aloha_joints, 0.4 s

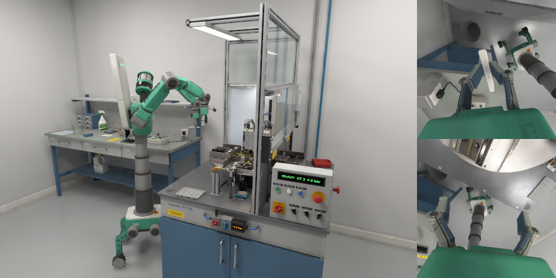R joints 146 11 29 93 -28 -63 53, 523 -185 407, 0 0 -100, -34 -94 0, 116. L joints 144 -13 -12 103 25 -45 -37, 512 288 307, 0 0 -100, -28 -96 0, 14. Torso joints 423. Base. Camera 198 -2258 781, 17 96 -23, 99 -17 0
[2.506, -0.230, -0.210, 1.794, 0.442, -0.789, -0.643, 0.12, 2.545, 0.193, 0.514, 1.625, -0.485, -1.093, 0.933, 1.00, 0.423, 0.000, 0.000, 0.000]

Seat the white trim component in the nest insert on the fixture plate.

[2.507, -0.223, -0.211, 1.798, 0.441, -0.785, -0.649, 0.08, 2.546, 0.186, 0.516, 1.624, -0.484, -1.094, 0.938, 1.00, 0.423, 0.017, -0.006, -0.015]
